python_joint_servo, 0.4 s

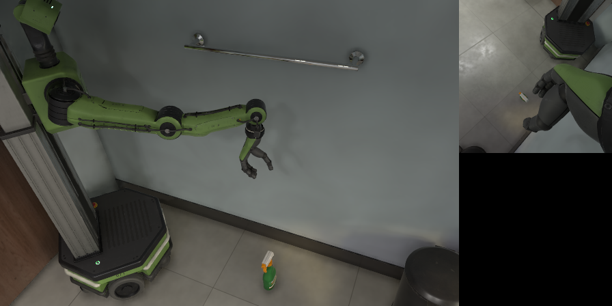R joints 68 21 29 -106 -168, 633 -431 740, 39 -39 -84, -77 37 -52, 54, tips 15 12 124, 21 81 126, 4 81 125, -12 82 122. Torso joints 489. Camera 299 -1367 1684, 18 74 -65, 94 -32 -11
arm.servo_j([1.190, 0.361, 0.512, -1.842, -2.931])
arm.gripper.move(0.054)
arm.move_thumb(0.015, 0.012, 0.124)
arm.move_index(0.021, 0.081, 0.126)
arm.move_middle(0.004, 0.081, 0.125)
arm.move_ring(-0.012, 0.082, 0.122)
torso.move(0.489)

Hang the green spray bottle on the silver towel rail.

arm.servo_j([1.196, 0.363, 0.522, -1.856, -2.934])
arm.move_index(0.021, 0.082, 0.126)
torso.move(0.442)
